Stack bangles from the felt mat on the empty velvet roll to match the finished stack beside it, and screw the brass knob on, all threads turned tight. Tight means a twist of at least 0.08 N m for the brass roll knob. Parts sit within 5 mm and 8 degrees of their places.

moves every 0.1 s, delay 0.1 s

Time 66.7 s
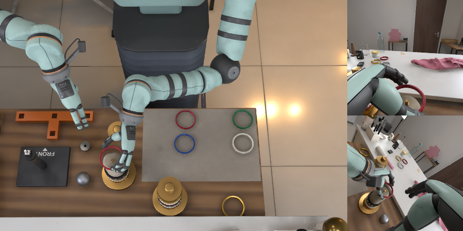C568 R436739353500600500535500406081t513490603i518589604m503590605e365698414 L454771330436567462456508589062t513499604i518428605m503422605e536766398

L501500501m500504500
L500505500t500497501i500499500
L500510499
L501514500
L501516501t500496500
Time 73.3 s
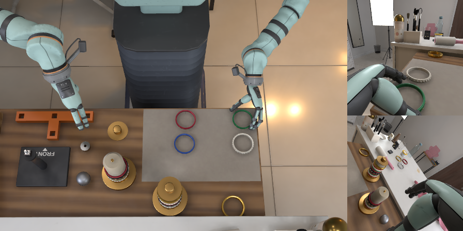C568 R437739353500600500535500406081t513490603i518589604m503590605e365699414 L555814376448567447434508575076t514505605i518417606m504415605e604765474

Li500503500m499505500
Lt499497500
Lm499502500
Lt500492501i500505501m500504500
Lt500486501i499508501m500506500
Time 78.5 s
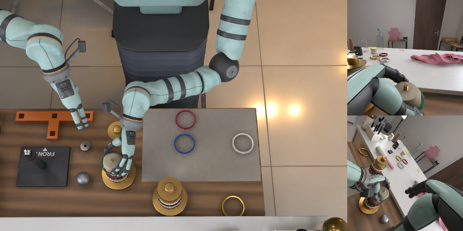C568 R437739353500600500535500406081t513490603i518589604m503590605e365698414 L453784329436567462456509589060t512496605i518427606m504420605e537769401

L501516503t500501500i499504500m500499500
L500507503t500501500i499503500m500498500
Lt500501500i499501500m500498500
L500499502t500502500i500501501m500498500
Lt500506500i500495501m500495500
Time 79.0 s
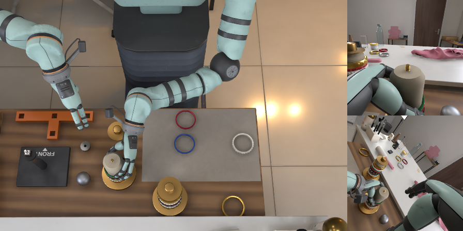C568 R437739353500600500535500406081t513490603i518589604m503590605e365698414 L454790329436567462456509589064t513498605i517426606m503417605e537770402

Lt500508500i500491500m500495500
Lt500507499i500490498m500498500
Lt500504499i501492498
hold
L502498502t500502500i501496499
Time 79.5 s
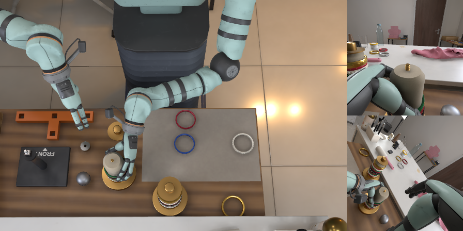C568 R437739353500600500535500406081t513490603i518589604m503590605e365698414 L453791329436567462456509589081t513506604i518412604m503413605e537770402

L510501506
L520504512i500501500
L533506517i500503501e532513512
L543507520i500503501e541514515
L548507518e545511517
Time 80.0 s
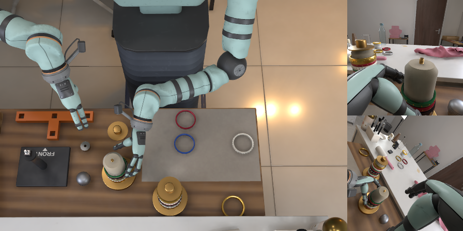C568 R436739353500600500535500406081t513490603i518589604m503590605e365698414 L464793335436567462456509589081t513508604i518414605m503414605e550776408

L550506515e546506517
L550504513e546501517
L550503512e546497517
L551503511e546494519
L551504511e545490520
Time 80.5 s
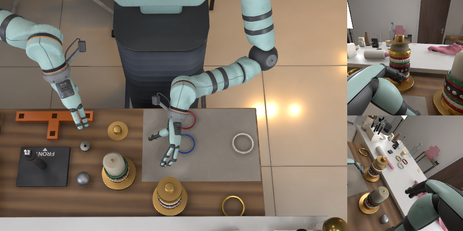C568 R437739353500600500535500406081t513490603i518589604m503590605e365698414 L491796343436567462456509589081t513508604i518415606m503414605e576776418

L551504512e544486521
L551503512e543483522
L550503512e540481523
L550504512e537478524
L550503512e534475525
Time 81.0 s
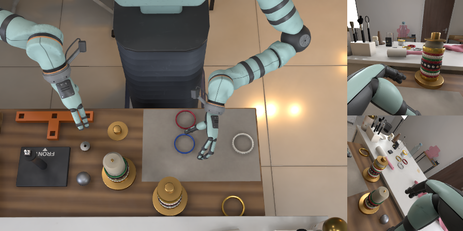C568 R437739353500600500535500406081t513490603i518589604m503590605e365698414 L519799350436567462456508589081t513508604i518415606m503414605e600767432

L549503512e531474525
L549503511e527474525
L550504511e523474526
L549504512e520474526
L546503512e515478524
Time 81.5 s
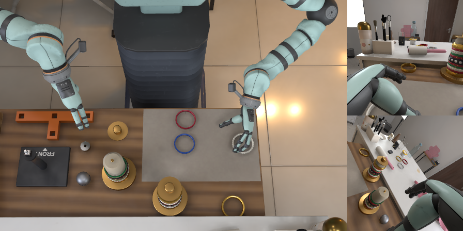C568 R437739353500600500535500406081t513490603i518589604m503590605e365698414 L545801355436567462456508590081t513508604i518415606m503414605e612754443

L537503509e510484519
L526501507
L513500504500499500500
L503499501
hold
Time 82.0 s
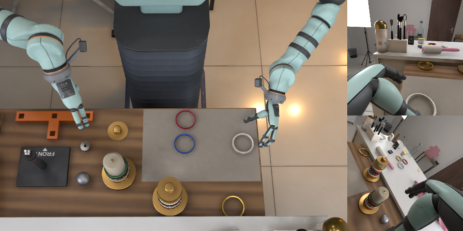C568 R437739353500600500535500406081t513490603i518589604m503590605e365698414 L562803359436567462456508589081t513508604i518415606m503414605e617746453

hold
hold
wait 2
L498499501
hold
L499498501
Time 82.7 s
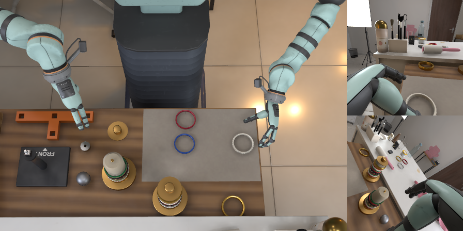C568 R437739353500600500535500406081t513490603i518589604m503590605e365698414 L562803359436567462456508589081t513508604i518415606m503414605e617747453

hold
hold
L492504496
L484510492
L482516491
L485521493
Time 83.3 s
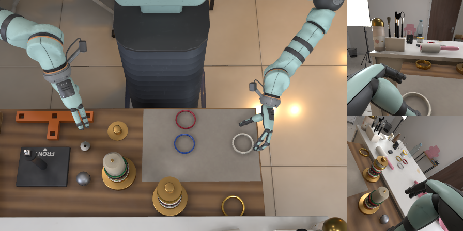C568 R437739353500600500535500406081t513490603i518589604m503590605e365698414 L556808356436567462456508589081t513508604i518415606m503414605e614753449

L492518497
L497512500
L500506501
hold
hold
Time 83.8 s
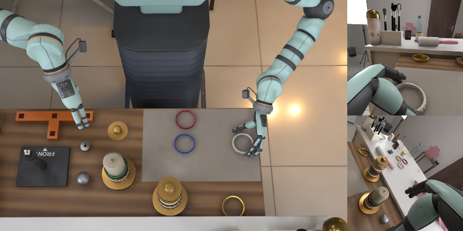C568 R437739353500600500535500406081t513490603i518589604m503590605e365698414 L554814355436567462456508589081t513508604i518415606m503414605e610759449

Lt500496501i499500500m500502500
Lt500493501i500502500m500505500
hold
Li500502500m500505500
Lt500497500i500503500m500505500
Li500503500
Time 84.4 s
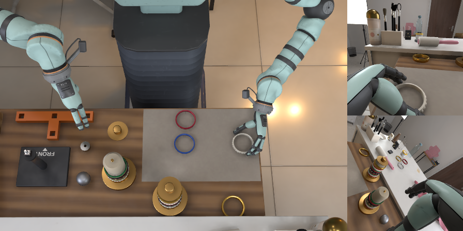C568 R437739353500600500535500406081t513490603i518589604m503590605e365698414 L554814355436567462456508589070t513501605i518418606m504419605e610759449

Li500503500
Lt499501500i500499500m500501500
Lt499495500i500501500m500502500
Lt500490501i500504501m500504500
Lt500486501i500508501m500505500
Lm500506500
L500497501m500508500
L499487501t499491500
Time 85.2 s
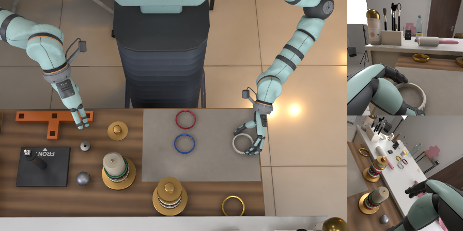C568 R437739353500600500535500406081t513490603i518589604m503590605e365698414 L554814355436567462456508589062t514497605i518427607m504418605e610759449

L496475500i500502500m500509500e510483492
L483469496e507484483
L469467493e500493477
L459471491e492503473
L453477489e484512470
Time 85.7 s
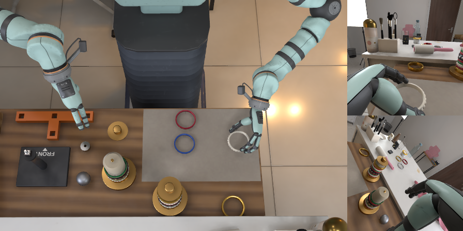C568 R437739353500600500535500406081t513490603i518589604m503590605e365699414 L545800353436567462455508589062t513497605i518427607m503419605e611755439

L451478489e478517469
L452478489e475518468
L452479489500501500500e471517467
L452479489e467516468
L452478490e463514468
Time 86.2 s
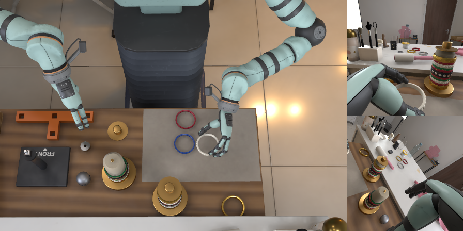C568 R437739353500600500535500406081t513490603i518589604m503590605e365698414 L518789346436567462456508589062t513497605i518427607m503419605e596764422

L452478490e460512469
L453479489e458509470
L453479489e456505471
L453479489e454501473
L453479490e453498475
